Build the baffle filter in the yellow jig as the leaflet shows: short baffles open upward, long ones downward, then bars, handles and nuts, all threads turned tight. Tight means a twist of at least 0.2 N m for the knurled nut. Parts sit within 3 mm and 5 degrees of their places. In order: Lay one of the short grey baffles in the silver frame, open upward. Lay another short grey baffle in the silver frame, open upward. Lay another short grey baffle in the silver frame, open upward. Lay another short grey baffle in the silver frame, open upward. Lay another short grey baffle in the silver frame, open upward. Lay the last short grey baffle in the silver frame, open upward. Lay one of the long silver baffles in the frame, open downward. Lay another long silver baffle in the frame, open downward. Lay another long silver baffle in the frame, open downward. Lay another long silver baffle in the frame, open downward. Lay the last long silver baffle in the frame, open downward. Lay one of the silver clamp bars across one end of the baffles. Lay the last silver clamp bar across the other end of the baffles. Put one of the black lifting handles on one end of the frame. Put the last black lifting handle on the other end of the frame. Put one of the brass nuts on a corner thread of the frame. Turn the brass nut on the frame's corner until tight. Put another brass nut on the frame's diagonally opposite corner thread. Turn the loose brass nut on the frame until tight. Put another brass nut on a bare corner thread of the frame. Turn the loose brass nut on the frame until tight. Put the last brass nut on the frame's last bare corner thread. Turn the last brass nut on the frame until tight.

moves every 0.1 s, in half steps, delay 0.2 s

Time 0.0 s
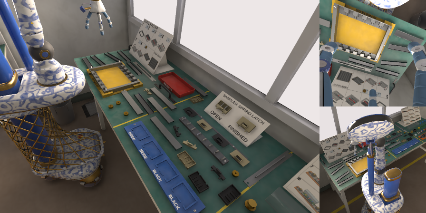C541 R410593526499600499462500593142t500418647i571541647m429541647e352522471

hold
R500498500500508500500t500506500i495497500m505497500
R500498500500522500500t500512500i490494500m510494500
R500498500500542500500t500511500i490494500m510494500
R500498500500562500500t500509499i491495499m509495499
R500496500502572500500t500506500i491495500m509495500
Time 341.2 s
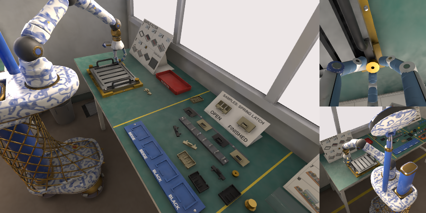C541 R427659558500600500524500597025t500479647i517510647m482510647e380550510

R500500500500502500500t500517491i479488486m522487486
R500500500500512500500t500520489i475485482m527485482
R500498498500526500500t500519489
R498498500500542500500t500523486i471484478m529484479
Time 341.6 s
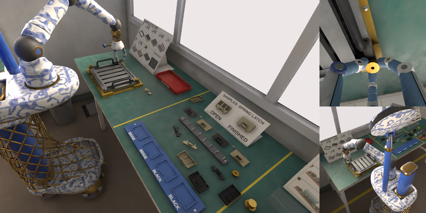C541 R427659558500600500528500596020t500482646i516509646m484509646e380550510

R496498501500552500500t500526484i466482473m530481476
R496498501500552500500t500528482i461481468m533478471
R498498500500548500500t500529480i460480465m534478468
R498498500500536500500
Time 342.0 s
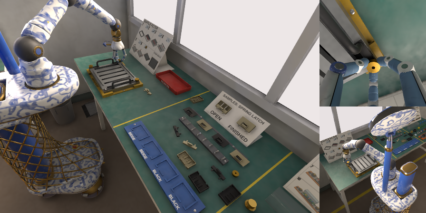C541 R428659557500600500554500584019t500483645i517508646m486510646e378551511

R498498502502524500500m534478469
R498496502502512500500t500529481i460481465
hold
hold
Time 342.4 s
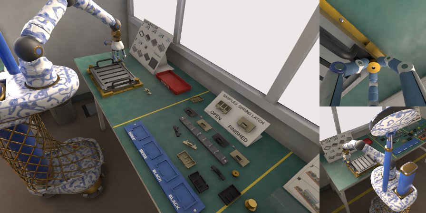C541 R427659557500600500571500570018t500484645i517508646m487509645e377551512

R498496502500516500500
R498498502500532500500
R498498502500544500500
R498496502500546500500
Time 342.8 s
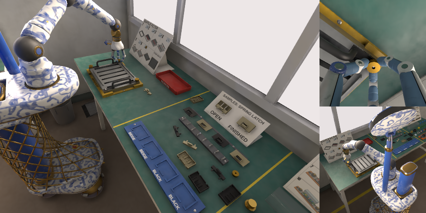C541 R427659557500600500579500562018t500484645i517508646m487509645e376552513

R498496502500540500500i459482466
R500498502500528500500
R500496502502516500500
hold
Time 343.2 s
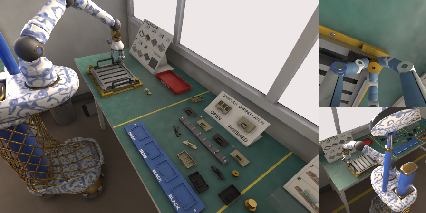C541 R427659557500600499592500539018t500484645i517508646m487509645e374553514

hold
R501496504500512500500
R501496504500524500500t501528481i458483465m533477469e489508508
R500496502500532500500
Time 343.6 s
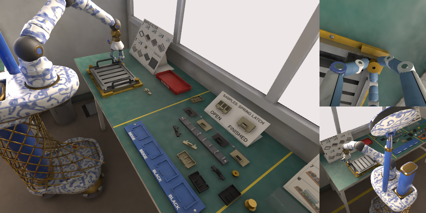C541 R427659557500600500594500534018t500484645i517508646m487510645e374553514

R500496502500534500500
R500498502500530500500
R500496502500522500500
hold
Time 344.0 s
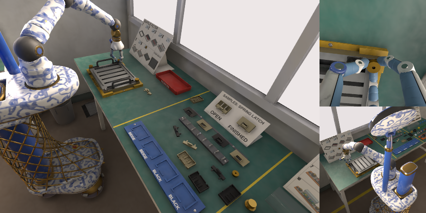C541 R427659557500600500599500513018t500484645i518507646m487509645e372554515

Rt501528481i457485464m532476470
Rt501528481
Rt501528481i456486464
Rt501522487i464485474m526481480
Rt500508497i486496494m510492495
Rt500499500i500500501m499500500
Rt500499500i501501500m499500500
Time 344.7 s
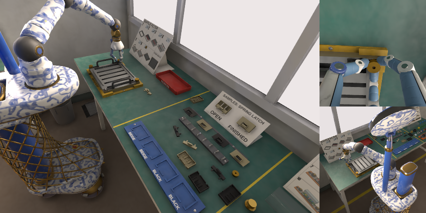C541 R427659557500600500600500509019t500484645i518507646m487510645e372554515

Rt500499499m499501499
R500500502500502500500t500499499i501502499m499500499
Rt500499499i502502499m499500499
Ri502501500
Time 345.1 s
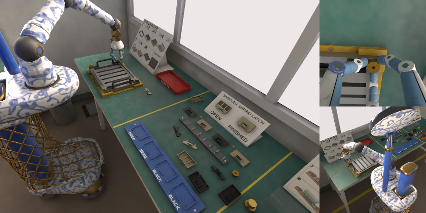C541 R427659558500600500600500509024t500480646i520508647m484512646e372554516

R500498498
R500488498
R500478500
R500470500
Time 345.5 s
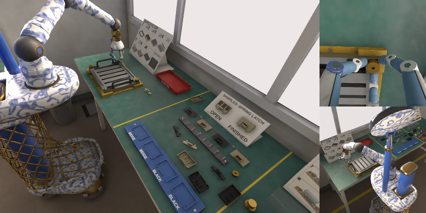C541 R427659558500600500600500508027t500479645i522509646m483512645e372554515

R503464495t500499501i500501500m498500501
R518458473t500498501i499502500m497500501
R534458446t500498501m497500501
R554470417500502500500t500498501i500502500m497500501
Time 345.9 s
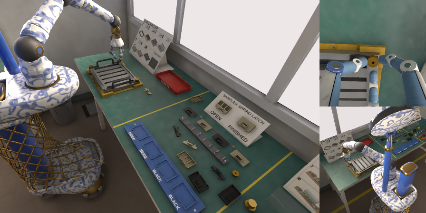C541 R427653557500600500600500508027t500479645i522509646m483512645e371551514

R567486396i500501500e535472466
R573494387500502500500e541480467
R575498385
R573500383498502500500
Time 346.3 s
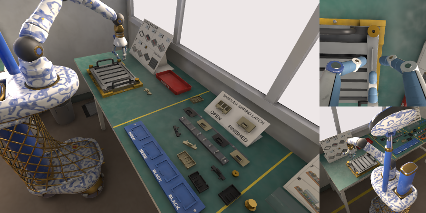C541 R438647542500600500600500507031t500477646i521511646m480512647e376544507

R573500385
R573498385498502500500
R573500383e557502463
R573500383500502500500e557508463
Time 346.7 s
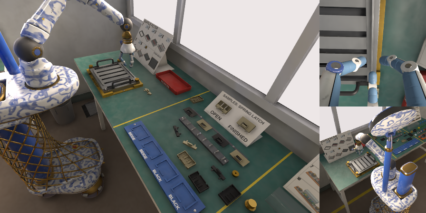C541 R455647515500600500600500506031t500477646i521511646m480512647e390541497

R573500385
R573498385500504498500
R573498385
R573500385
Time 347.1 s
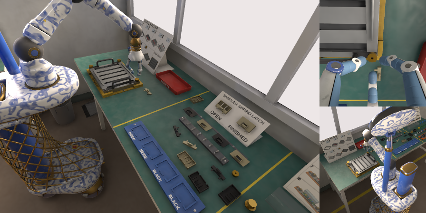C541 R471647490500600501600500505031t500477646i521511646m480512647e403543488

R573500385
R573500385498502500500e560538446
R571500388e560546444
R566506394500502498500
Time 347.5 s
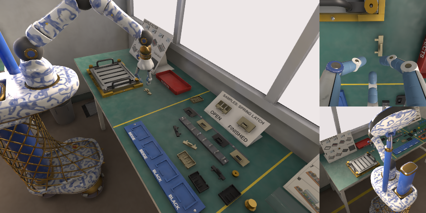C541 R486647466500600501600500503031t500477646i521511646m480512647e416549476

R558512406
R542520435500502498500
R525524464
R510516486
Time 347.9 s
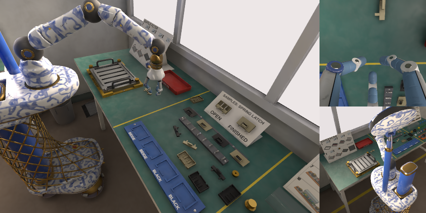C541 R498648447499600500600501502031t500477646i521511646m480512647e425557466

hold
R500500500
hold
hold
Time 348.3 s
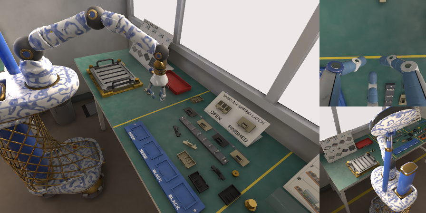C541 R501651442500600500600500502031t500477647i521511646m480512647e428561462

B500497500
B501491500
B502484501
B502478501
B502472501
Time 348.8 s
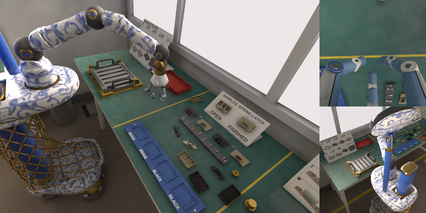C541 R502651441500600500600500502031t500477647i521511646m480512647e429561461

B503466501
B504460501
B505455501
B505450501
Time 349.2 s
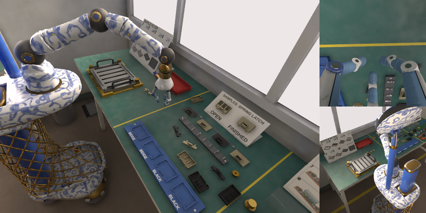C541 R509651432500600500600500502031t500477647i521511646m480512647e435561452

B505446502
B505443502
B506440502
B506438502
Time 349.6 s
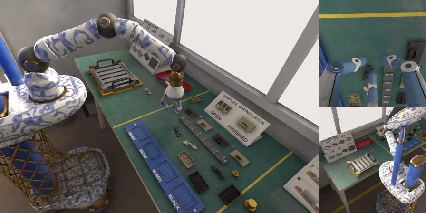C541 R523651414500600500600500502031t500477647i521511646m480512647e451561431

B506436502
B506435502
B506435502
B506436502
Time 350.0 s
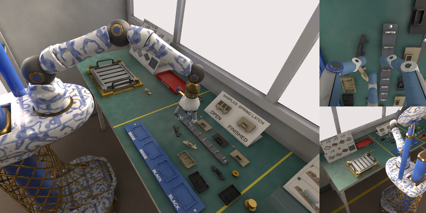C541 R539651394500600500600500503031t500477647i521511646m480512647e467561410

B506437501
B506439501
B506442502
B505445502
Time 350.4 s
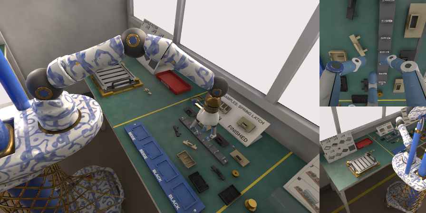C541 R553651376500600500600500503031t500477646i521511646m480512647e479561394

B504449502
B504454501
B504459501
B504464501
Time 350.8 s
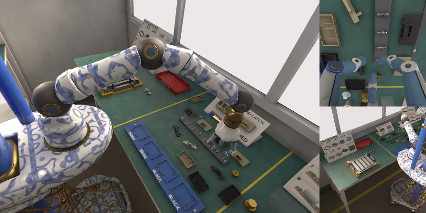C541 R568651358500600500600500504031t500477647i521511646m480512647e493561376

B503469501
B502475501
B502482501
B501489500
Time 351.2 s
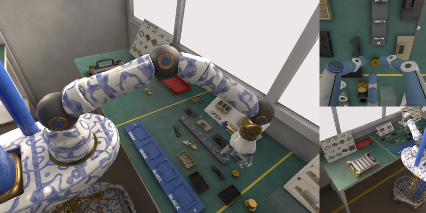C541 R577652346500600500600500504031t500477647i521511646m480512647e503561364

hold
hold
hold
hold
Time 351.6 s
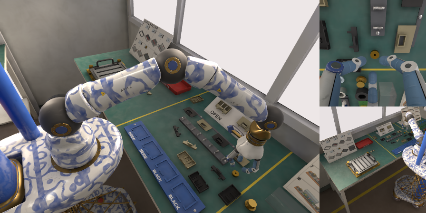C541 R580651342500600500600500504031t500477646i521511646m480512647e506561360

hold
hold
hold
R502512500
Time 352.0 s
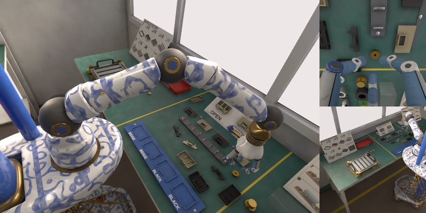C541 R580651342500600500600500504031t500477647i521511646m480512647e506561360

R506528499
R510546498
R510556496500502500500
R508554497
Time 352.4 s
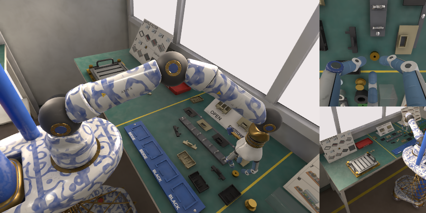C541 R581657342500600500600500504031t500477647i521511646m480512647e508565359

R504546499
R500534500
R500524500
R500514500
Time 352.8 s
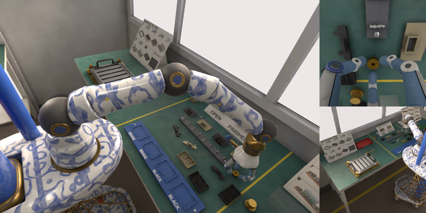C541 R582666342499600500600501503031t500477647i521511646m480512647e510570358

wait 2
Rt500503500i498499500m503499500
Rt500505500i496498500m505498500
hold
Rt500505500i496498500m505497500
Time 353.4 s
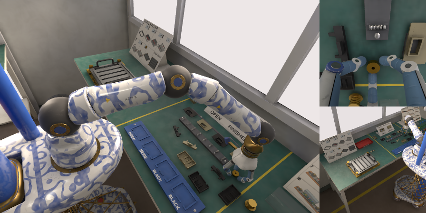C541 R582669342500600500600500503030t500477647i521511646m480511647e510572358

Rt500501500i496498500m501500500
Rt500503499i497498499m504498498
Rt500508496i491495495m510494494
Rt500512494i485492491m516491491
R500498500t500513494i484492491m517490491
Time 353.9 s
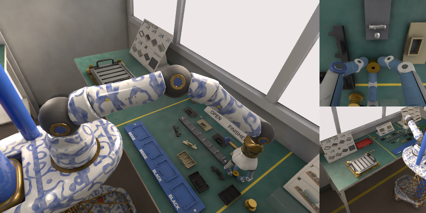C541 R582668342500600500600500503022t500481647i517509647m483510647e510572358

R500484500
R500468498
R500454498
R496446501
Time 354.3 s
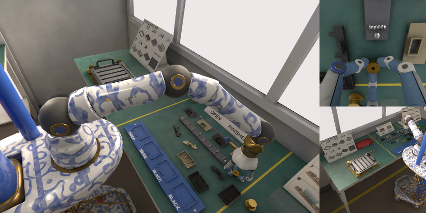C541 R583667342500600500600500503020t500483646i516509646m484509646e510571358

R486436512500496500500
R470428527500492500500
R439440550500486500500e449422547
R412462571500480502500e432418559
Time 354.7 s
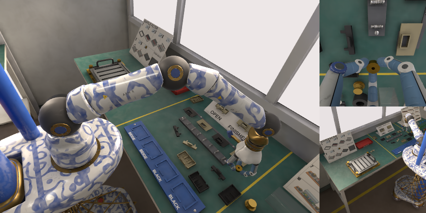C541 R581655343500600500600500505020t500483646i516509646m484509646e505560360

R396482583500478502500e426422558
R392494586498476502500
R392500586498476502500
R392500588500474502500
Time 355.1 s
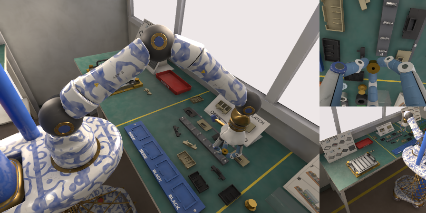C541 R565648355501600501599499517020t500483646i516509646m484509646e494547369

R392500586500474502500
R392500586500476502500
R392500588498476502500e425466528
R392500588498476502500e427472526
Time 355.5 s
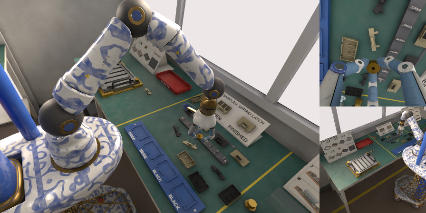C541 R540648375501600501593499537020t500483646i516509646m484509646e474532377

R392500586500476502500e430476519
R394500584500476502500
R394498586500476502500
R392498588500476502500
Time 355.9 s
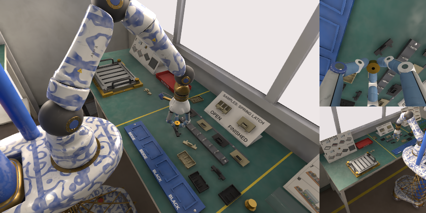C541 R520648391501600500586499550020t500483646i516509646m484509646e463528381

R392500586500476502500
R394500586500476502500
R394500586500476502500
R394498586500476502500e442502519
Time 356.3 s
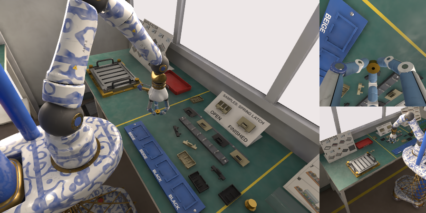C541 R497648409501600500576499565020t500483646i516509646m484509646e449524384

R392498584500476502500
R392500584502476502500
R392500586502474502500
R394498586500474502500
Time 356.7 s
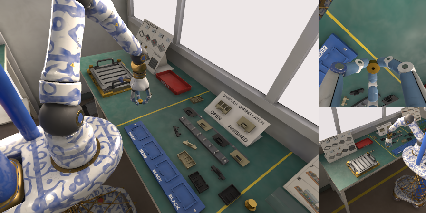C541 R472647429500600499562500579020t500483646i516509646m484509646e434525388

R394498586500476500500
R392500586502476500500e448526528
R392500584502476502500e450532528
R393500582502476502500i485494493e454536530
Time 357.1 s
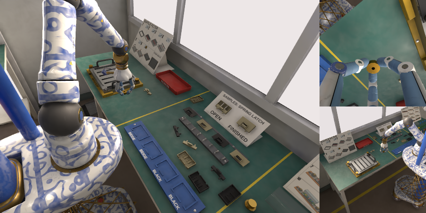C541 R452647445500600499548501588020t500483646i516509646m484509646e427528392

R403502576502478502500
R416508568502480500500
R450522540
R482534515500496502500
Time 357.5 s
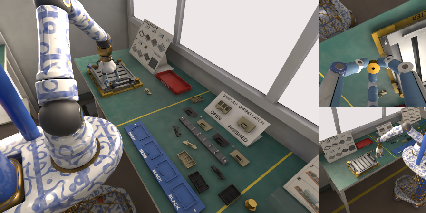C541 R430648462500600500533500594020t500483646i516509646m484509646e417536399

R500524502
hold
R502500498
R502500498502500500500
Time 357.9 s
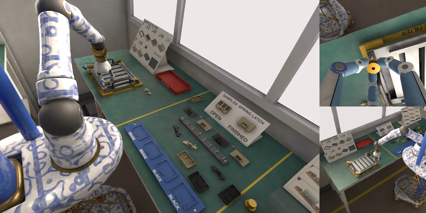C541 R424653467500600499527501596020t500483646i516509646m484509646e414541403

hold
hold
R497502496
R494508491
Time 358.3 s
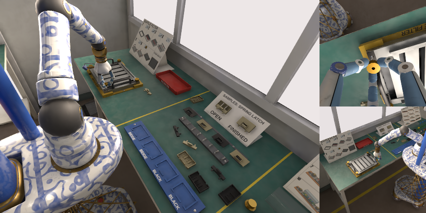C541 R424653467500600500527500596020t500483646i516509646m484509646e414541403

R495510493
R499508496
R502508500
R500508500
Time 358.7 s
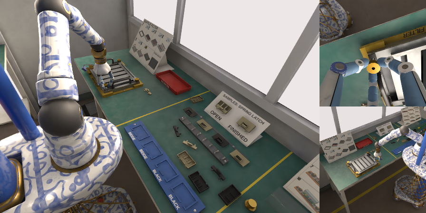C541 R423655466500600500527500596020t500483646i516509646m484509646e414541403

R500506500
R500504500
R500504500
R500504500
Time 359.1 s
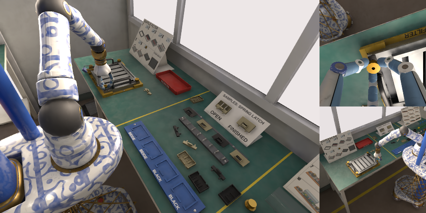C541 R423656466500600500528500596020t500483646i516509646m484509646e414542404

R500506500
R502506500
R500506500i485492492
R500506500500506500500
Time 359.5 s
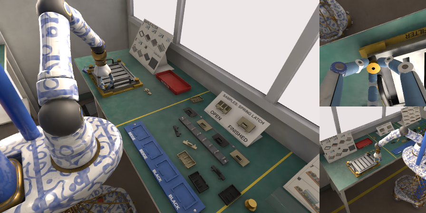C541 R423658466500600500528500596020t500483646i516509646m484509646e414543404

R500506500500540500500
R500504500500576500500
R500504500500594500500
R500504500500598502500i484495492
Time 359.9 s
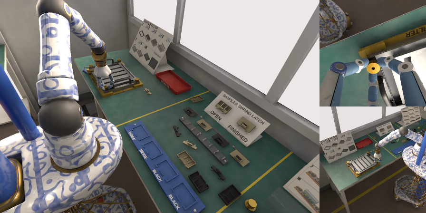C541 R423658466500600500538500592020t500483646i517508646m485510646e413543404

R500504500500600502500e464516500
R498504500500600502500
R498504500500600500500i483495492m515489491
R500504500500594500500
